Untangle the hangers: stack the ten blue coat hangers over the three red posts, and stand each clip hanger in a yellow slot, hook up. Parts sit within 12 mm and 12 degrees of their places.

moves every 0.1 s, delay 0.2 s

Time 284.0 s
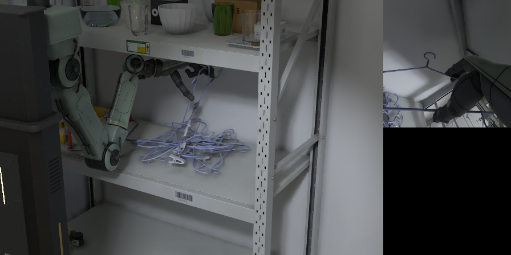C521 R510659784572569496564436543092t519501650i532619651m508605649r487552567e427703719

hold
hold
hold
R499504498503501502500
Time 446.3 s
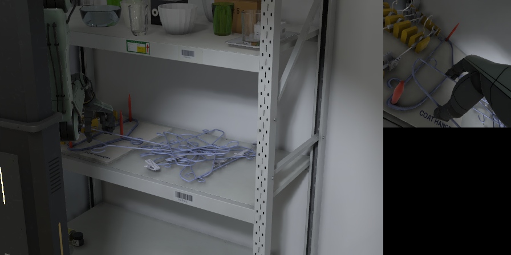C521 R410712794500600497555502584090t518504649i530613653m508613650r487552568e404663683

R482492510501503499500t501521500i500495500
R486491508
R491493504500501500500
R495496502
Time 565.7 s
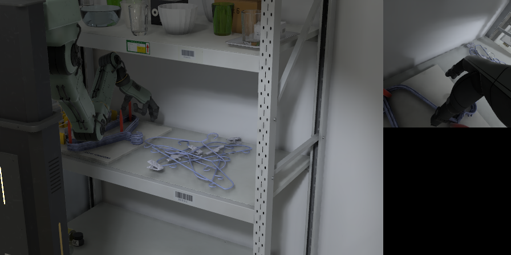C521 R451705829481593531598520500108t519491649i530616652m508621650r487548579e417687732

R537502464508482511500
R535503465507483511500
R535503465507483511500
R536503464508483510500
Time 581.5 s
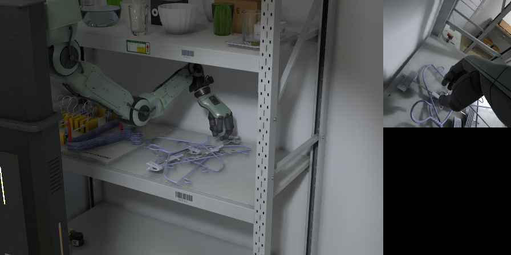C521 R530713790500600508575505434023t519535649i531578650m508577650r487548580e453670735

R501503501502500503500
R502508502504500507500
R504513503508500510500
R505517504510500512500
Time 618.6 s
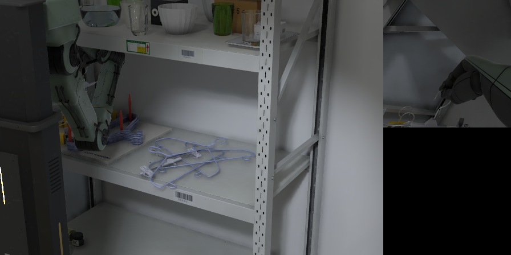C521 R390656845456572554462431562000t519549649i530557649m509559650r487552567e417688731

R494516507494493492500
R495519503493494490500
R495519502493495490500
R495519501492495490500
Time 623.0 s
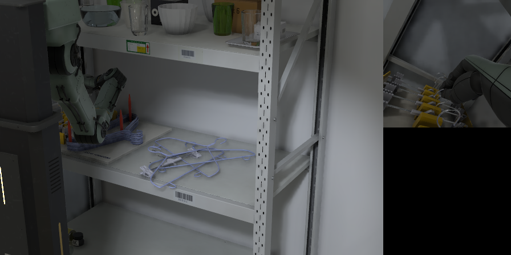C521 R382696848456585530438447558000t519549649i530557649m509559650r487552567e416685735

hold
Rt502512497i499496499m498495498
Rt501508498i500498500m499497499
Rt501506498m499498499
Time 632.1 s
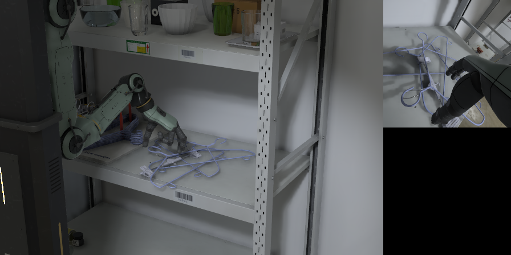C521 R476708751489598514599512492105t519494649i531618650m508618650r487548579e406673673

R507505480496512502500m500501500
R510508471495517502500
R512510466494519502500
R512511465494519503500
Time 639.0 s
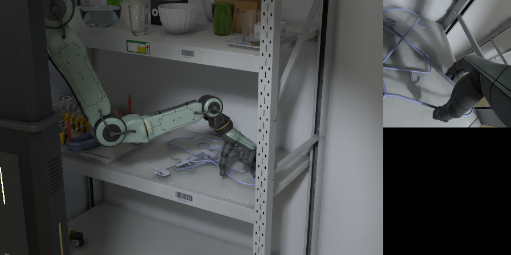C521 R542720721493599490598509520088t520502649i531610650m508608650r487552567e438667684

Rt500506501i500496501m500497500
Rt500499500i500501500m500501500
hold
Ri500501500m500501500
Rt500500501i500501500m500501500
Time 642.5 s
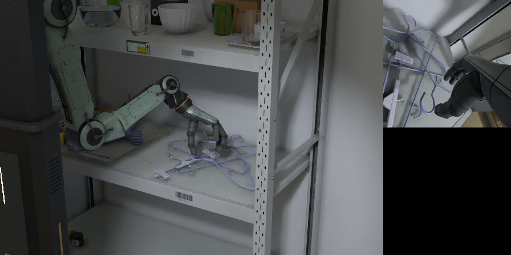C521 R510707743511596474598494520061t520513649i531594650m508594650r487548580e417671685

R460512531497495485500t500509500i500490500m500489500
R461515530498493483500t500510499i500490499m500489499
R461516531498493482500t500511499m500494499
R460518532498493481500t500511500i500495500m500495500
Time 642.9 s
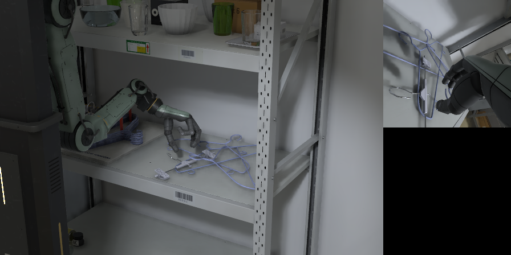C521 R492710756532589469593475526037t520524649i531580650m508580650r487548580e410672683

R461518532498492481500t500501500i500501500m500499500
R468515526499493485500t500506498i499496499m500495499r500500499
R481509516500496491500t500502500i500498500m500498500r500501500
R492505507500498496500t500504500r500500501
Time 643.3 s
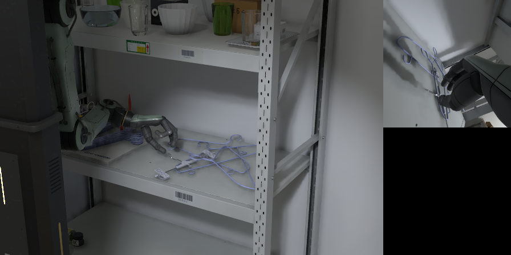C521 R476716770560574472578451538022t520533649i531575650m508575650r487548580e407672688

R498502502t500502501r500500501
Rt500506499i500497499m500497499r500500499
Rt499500500i500500501m500501500r500500499
Rt499500500i500501500m500501500
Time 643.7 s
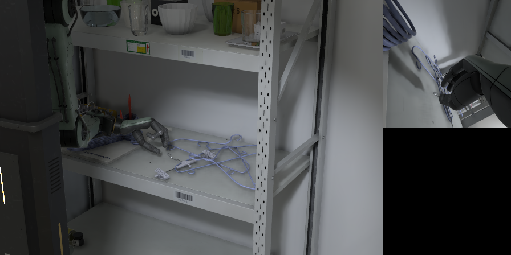C521 R473718773566570473574446540016t520538649i531573650m508573650r487548580e406671689

R501500500500501502500r500500501
R503501500501504504500
R506502499503507506500
R509504499504510510500
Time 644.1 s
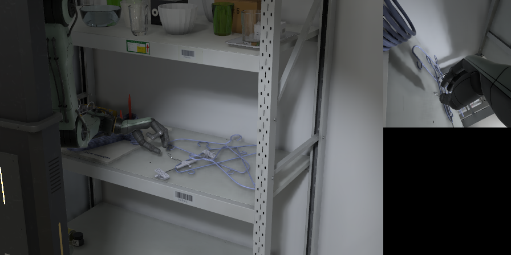C521 R473718773564572473576447538015t519539648i531573650m508573650r487548580e407671691

R511506498504511512500
R512508498504509510500
R510509497502507507500
R506507497
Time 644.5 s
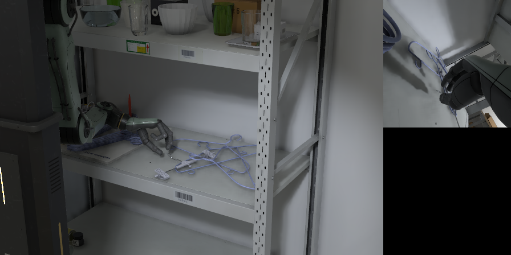C521 R477721772548582469587458524015t519539649i531573650m508573650r487549580e409670696

R503506497
hold
hold
R501501500t501501500m500499500
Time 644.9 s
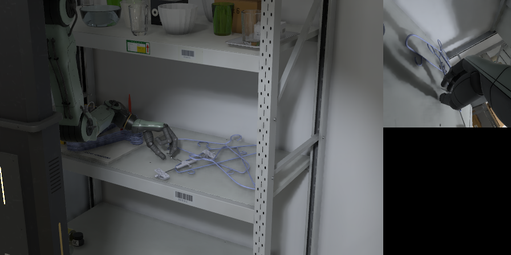C521 R479724771543584468590461519015t519539648i531573650m508573650r487549580e410670697

R501502499t501504500i500496500m500496500
Rt501504500m500495500
Rt500503500i500496500m500495500
Rt500503500i500496500m500495500
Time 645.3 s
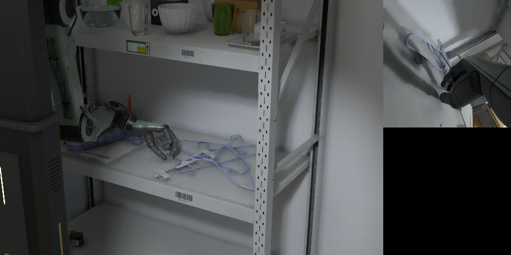C521 R479725771543584468590461519008t519543648i531570650m508570650r487549580e410670697

Rt500503500i500498500m500495500
Rt500503500i500501500m500495500
Rt500499500i500499500m499500500
Rt501504499i499496499m500499499r500500498
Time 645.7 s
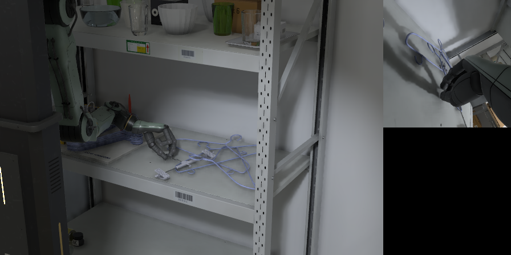C521 R479725771543584468590461519001t519545648i531568650m508563650r487549580e410670697

Rt501507497m500498498r500500496
Rt501505498m500498499
Ri499496499r500500496
Rt500502500r500500497
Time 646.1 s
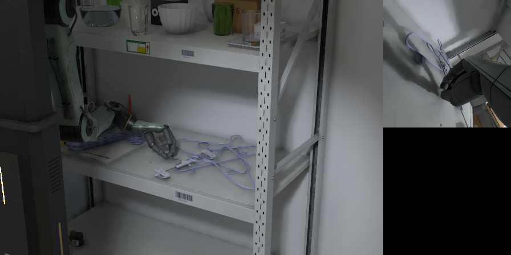C521 R479725771543584468590461519000t520549647i531567650m508562648r487549577e410670697

R501500500501499501500t500503500i499496499m500499500r500500497
R503498501502496502500r500501497
R505496503502492504500t500505499i500496499m500498500r500501497
R509493504504487506500i500496499m500498499r500501497
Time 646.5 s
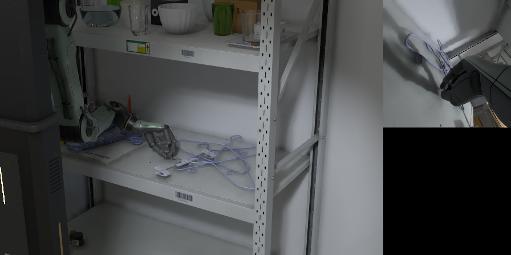C521 R480724771543585470590462521000t520549648i530566650m508562649r487549572e410670695

R514490505505483508500t501505498m500497499r500501497
R516488505506480509500t501507498i499497499m500496498
R516487504507479508500t501508497i499496499r500501498
R512487498508479505500t501510497m499495498r500501499
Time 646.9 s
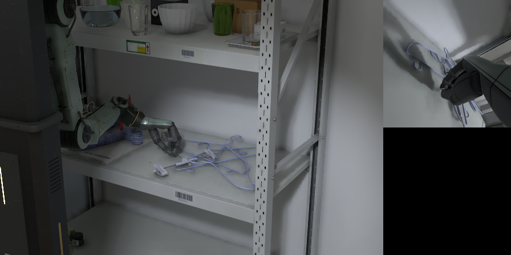C521 R485721774538592486587471541000t520550647i530563649m508561649r487550569e410672685

R507489494508483502500t501511496i499495498m499494497
R503494495t501511496i499495498
Rt501511496
Ri499495498
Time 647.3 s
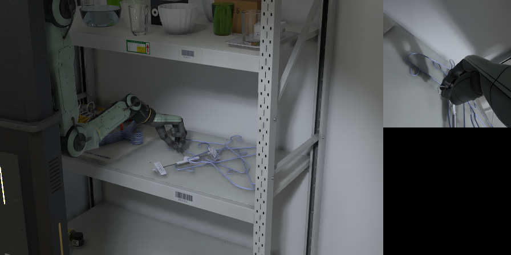C521 R488717773534594503577471557000t520551647i530562649m508561649r487551568e407673675

R500500500500500500500t501507498i500497499m500497499r499501498
R501498497501497500500t500499500i500501500m500500501
R502495494503493500500m500499500r500500501
R502494490505490500500r501498504
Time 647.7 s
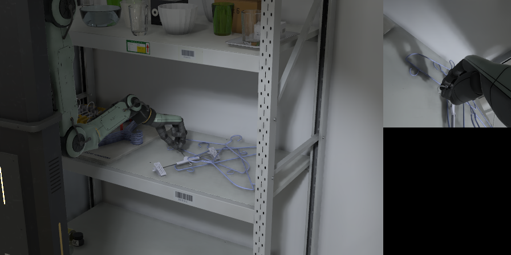C521 R488716773534594504575470558000t520550648i531563649m508561650r486552566e407673674

R502493489507488500500t500502500i500499500r501498505
R503492488507488499500r500499504
R503492489507489499500
R503493491506489500500
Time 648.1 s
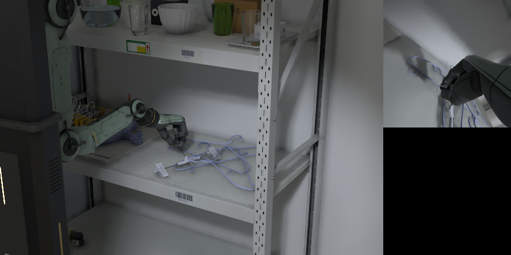C521 R489713769533593518564464568000t520549648i530563649m508561649r487550571e402673667

R503494491505490500500t500504498i500498499m499498499r500499501
R503494491505491499500t500510496i499495498m499495497
R504494491505491500500t501513495i498493498m499494497r500501498
R507492491505490501500r500501497
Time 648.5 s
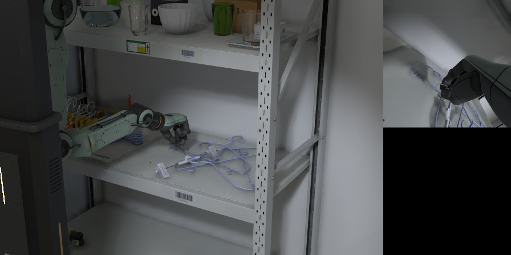C521 R490710766530590531553458573000t520550647i531563649m508560649r487549573e398672665

R509490491505489501500r500501497
R512489491504490501500r500501497
R516487492503490501500
R518486492503490502500
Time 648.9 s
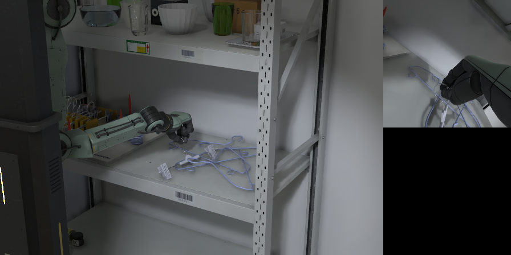C521 R494706762523588541542453578000t520551647i530562650m507560649r486551569e399673668

R518486491502490502500
R515484494501492500500
R510482497500494498500
R508480499498495497500t501510497i499496498m500496498
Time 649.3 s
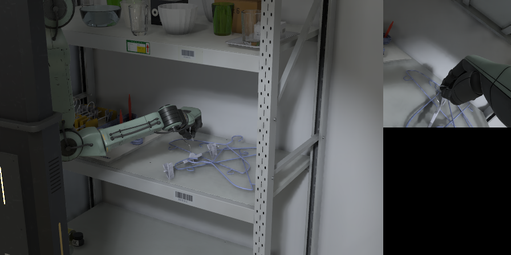C521 R501699759516587548531450581000t520551647i530562650m507560649r486551568e408673673

R508478501498496497500t500505499i500498499m500498499
R506478503499497497500t500504499
R503479506501497497500i500498499m500498499
R500480509502497498500
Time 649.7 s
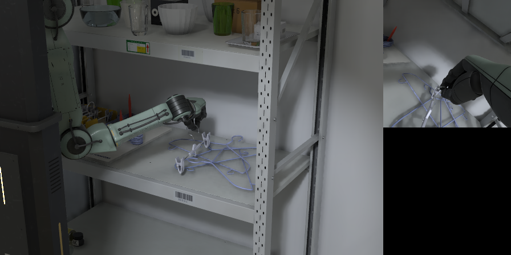C521 R505689759517587547523450584000t520550648i530562649m508560649r486551568e414672675

R497480512504498500500
R495481513505498500500
R495481513505498500500
R496483512505499500500
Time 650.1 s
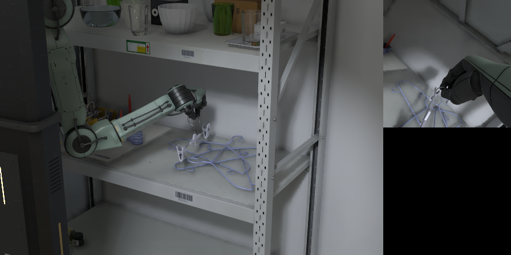C521 R504681764517584552519446582000t520550648i531562649m508560649r486551568e417672676

R497488509504499500500r500500501
R498493505
hold
hold
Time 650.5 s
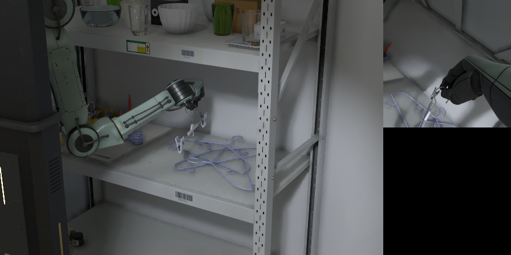C521 R502675768516581556518441579000t520550648i531562649m508560649r486551568e418672677

hold
R498500501
R495499503
R485496509499502499500
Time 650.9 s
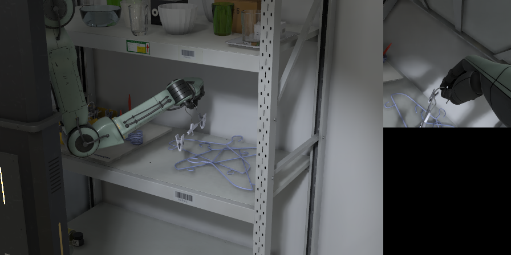C521 R502675768516581557518441579000t520550648i531562649m508560649r486551569e418672677

R474494516498503498500
R465493521497503498500
R460492524497503498500t500505498
R460492524498503497500t500507498i499497499m500497499r500500499
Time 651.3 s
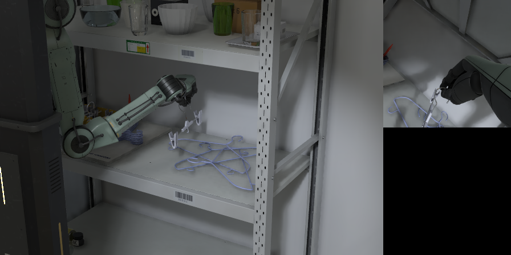C521 R492673775519582553519443580000t520550648i531562649m508560649r486551569e412673676

R461492523498503497500t501508497i499496499m500496498
R461491523498503498500t501509497m500495498
R459491524500502498500t501511496i499495498m499494497
R458490525503501497500t501512496i499494498
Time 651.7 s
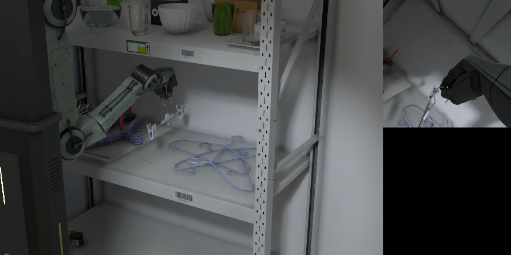C521 R474669785526584549522446581000t520551648i530562650m508560649r486551568e406673673

R459489524506501497500
R459489523508501497500m500494497
R458489524509500497500
R458489524509500497500t501512496
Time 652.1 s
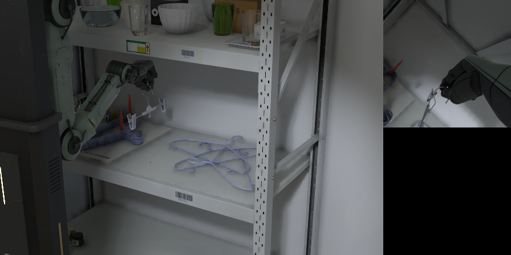C521 R456664796531578554521439577000t520551648i531562650m508560649r486551568e404673670

R459490523509500497500i498494498m499493497
R460490523509500497500
R461489523509500497500t500513495i498493497
R460489523508500497500
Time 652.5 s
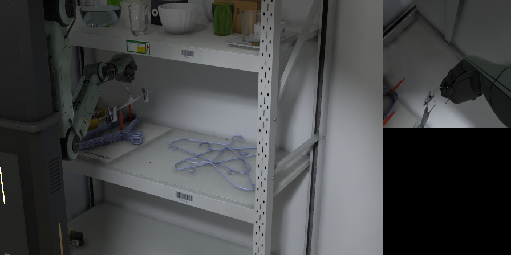C521 R438659808535569563518429568000t521551648i531562650m508559650r486551568e405673670

R460490523508501497500
R464492521506500497500
R469495519503499497500
R473497517500499497500
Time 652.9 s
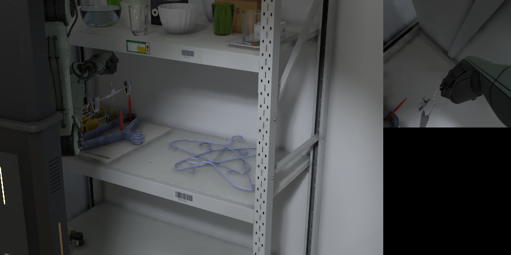C521 R421654818539560570515421559000t520551648i531561649m508559650r486551568e405673677

R476500515498499498500
R477502514496499498500
R477502514495499497500
R477502514496499498500
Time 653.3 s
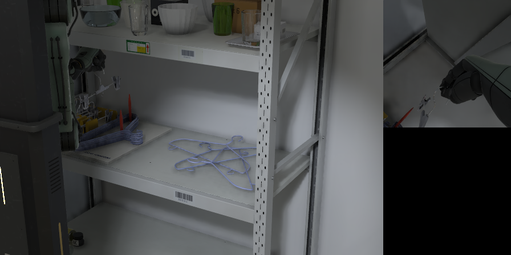C521 R409654825541560569511422561000t520551648i531561649m508559650r486551568e402672686

R477502513496499498500t500511496i499495498m499494497
R477501513495499498500t501512496i498494498m499493497
R478501514495499498500t501513495m499493496
R478502514495498497500t500511496i498494498m499494497
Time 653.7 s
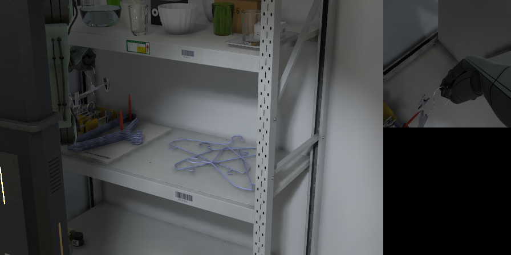C521 R399655831543562565508426566000t520551648i531561650m508559650r486551568e398670694

R478502514495499497500t501513495
R480503513496500500500t501511496
R484505512497500502500t501510497i499495498m500495498
R492509510497502505500t501511496i499494498m500494497
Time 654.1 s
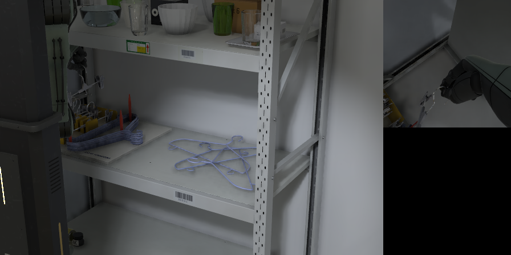C521 R390656837544566561505430571000t520551648i530562650m507559650r486551568e394667703

R499512508497504509500t501513495
R503513507498505511500t501511496
R505513506499505511500t501513495i498494497
R505514506499505512500t500508497i499496498m500496497
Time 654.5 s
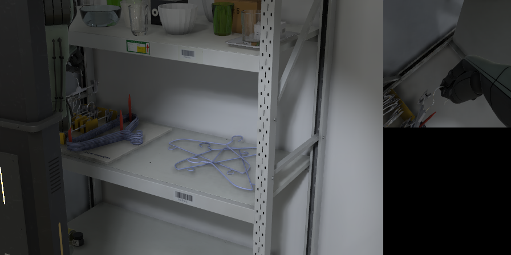C521 R388662841539573556517434574000t520551648i531561650m508559650r486551568e392665708

R505514506499505512500t500506498m500497498
R505513506499505511500i499497499
R504511505498504509500t500505498
R502506503499503506500t500506498
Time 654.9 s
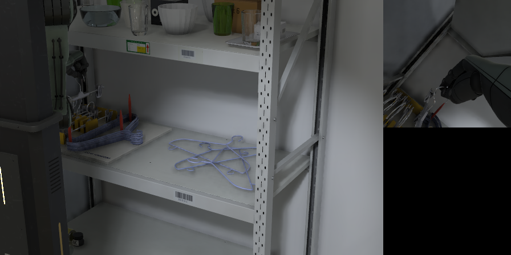C521 R390669844530580552534440572000t520551648i531562650m508559650r486551568e392664711

R501503501t500507497
Rt500507498
hold
hold
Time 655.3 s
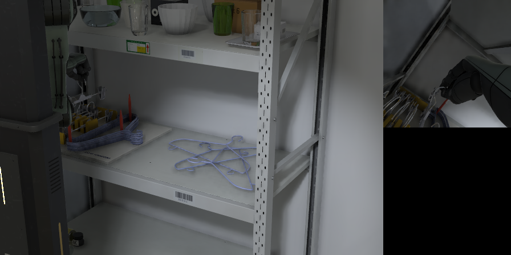C521 R390671845527582551539442572000t520551648i531562650m508559650r486551568e392664712

R500502500
R500505500
R500509500t500508497i499496498m500496498
R500513500500499500500
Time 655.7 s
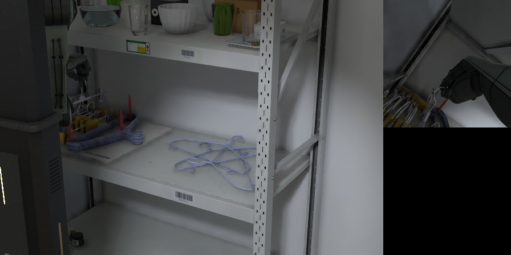C521 R390672845527582551539442572000t520551648i531562650m508559650r486551568e392664712

R501515499
R501514499500499500500
R500514500
R500515500
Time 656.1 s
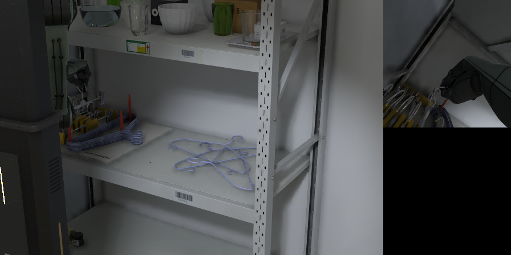C521 R390678844527582551538442572000t521551648i531562649m509559650r486551568e393664710

R500516499500499501500
R501516499
R500515500t500509497i499495499m499495498
R500515500
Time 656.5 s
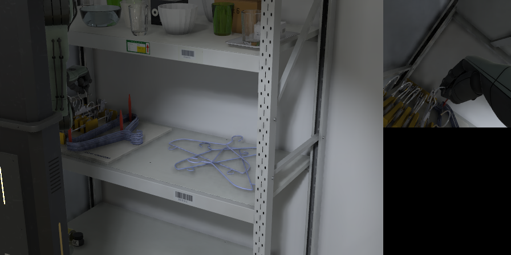C521 R390685844525582551538443573000t521551648i531562649m509559650r486551568e394665709

R499514500
R500514500
R500514500t500510497
R500514499i498495498m499495497
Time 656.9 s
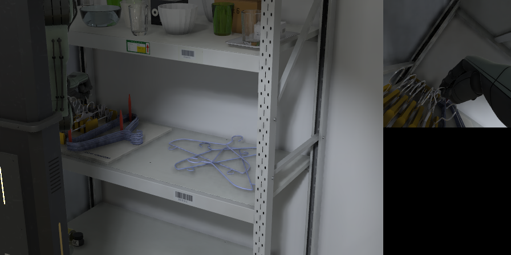C521 R390692844526582551538443573000t520551648i531561650m508559650r486551568e394665709

R500510499
R500507500t500511496
Rt500502499i500498499m500501499r500500501
Rt500503499r500499504
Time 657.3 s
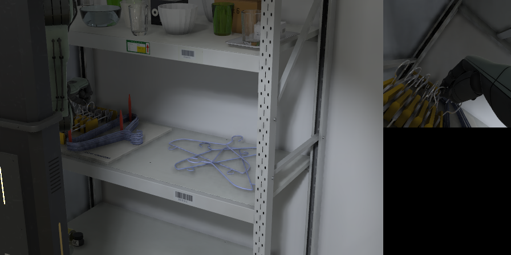C521 R390697844525582551538443573000t520551648i531562650m508559650r486551568e394665709

Rt500507498i499496499m500498499r500498504
Rt501512496i498494498m500495498r500499502
Rt500510497m500496498r500500499
Rt500506498i499496498m500498498
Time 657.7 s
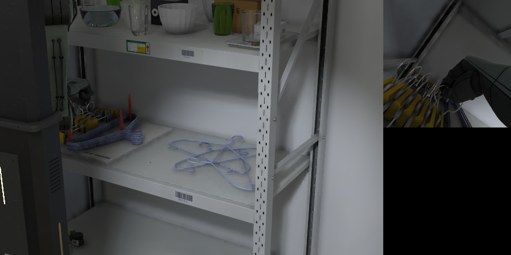C521 R390697844525582551538443573000t520552648i531562650m508560649r486550571e394665709

Rt500505498r500500501
Rt500502499i499498499m500499500r500501500
Rt500500499i499499499m499500500r500500502
Rt500501499r500499502
hold
Rt500499500i500500501m500502500r500499502
Rt500493501i500505501m501507501r500499504
Rt500489501i501508500m501511501r500499506
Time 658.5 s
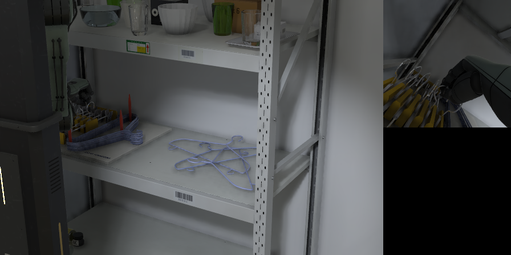C521 R390697844525582551538443573000t520551648i531563650m507561649r486549573e394665709

Ri500509499m501510500
Rt499494500
Rm500502500r500500501
hold
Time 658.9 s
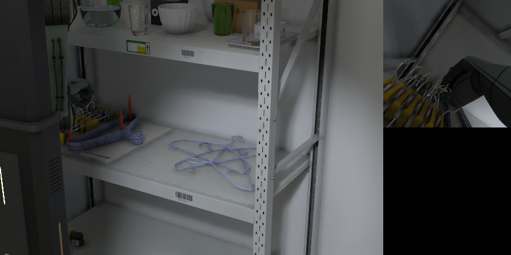C521 R390697844525582551538443573013t520540649i531572650m508573650r487548579e394665709

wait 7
R500499499
R499497498
R497492495
R496486491
